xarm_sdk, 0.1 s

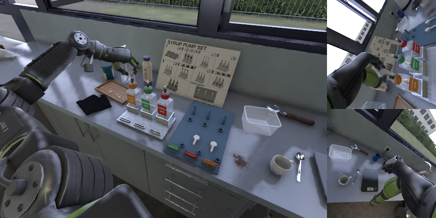R 585 -108 372, 0 0 -100, 100 0 0, 96, tips 15 -12 123, 21 106 124, 4 106 125, -13 107 122, -28 104 102. L 394 635 239, 42 14 -90, -80 51 -30, 19, tips 14 -31 124, 23 -65 125, 5 -64 125, -10 -43 56, -22 -41 51. Base. Head 48 41. Camera 79 66 577, 50 56 -66, 74 -67 0
right.set_servo_cartesian([584.8, -108.0, 371.6, -179.8, 0.1, 90.0])
right.set_gripper_position(850)
right.move_thumb(15.0, -12.0, 123.1)
right.move_index(21.1, 105.6, 124.2)
right.move_middle(4.0, 106.3, 125.3)
right.move_ring(-12.5, 106.7, 121.6)
right.move_little(-28.1, 104.4, 102.2)
left.set_servo_cartesian([394.2, 635.2, 238.9, -161.3, 19.1, -116.4])
left.set_gripper_position(164)
left.move_thumb(14.4, -31.3, 123.5)
left.move_index(23.4, -65.4, 125.3)
left.move_middle(5.3, -64.3, 125.1)
left.move_ring(-10.0, -42.6, 56.1)
left.move_little(-21.7, -41.5, 50.8)
base.move(0.0, 0.0, 0.0)
head.move(48.1, 40.8)

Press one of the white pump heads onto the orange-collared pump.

right.set_servo_cartesian([584.8, -108.0, 371.5, -179.9, 0.0, 90.0])
left.set_servo_cartesian([394.1, 635.0, 238.7, -161.4, 19.2, -116.3])
left.set_gripper_position(31)
left.move_thumb(16.0, -52.3, 115.6)
left.move_index(21.8, -54.3, 122.1)
left.move_middle(5.3, -53.1, 120.8)
left.move_ring(-10.2, -42.8, 56.0)
left.move_little(-20.9, -40.6, 51.4)
base.move(-0.2, 0.1, 0.0)
